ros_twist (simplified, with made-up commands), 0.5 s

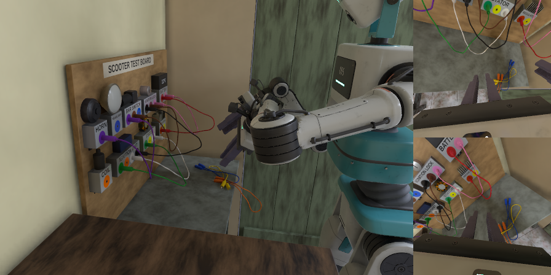R 490 -224 967, 75 5 -66, -48 -65 -59, 26. L 461 -37 918, 49 -33 -81, 7 -91 41, 21. Base. Camera 372 908 1320, 15 -93 -33, -98 -17 3

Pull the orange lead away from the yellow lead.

right_twist: {linear: {x: -0.040, y: -0.155, z: -0.138}, angular: {x: 0.25, y: 0.44, z: -0.37}}
right_gripper: {position: 0.026}
left_twist: {linear: {x: -0.065, y: -0.050, z: -0.104}, angular: {x: -0.34, y: 0.63, z: 0.01}}
left_gripper: {position: 0.021}
cmd_vel: {linear: {x: 0.000, y: 0.000}, angular: {z: 0.000}}
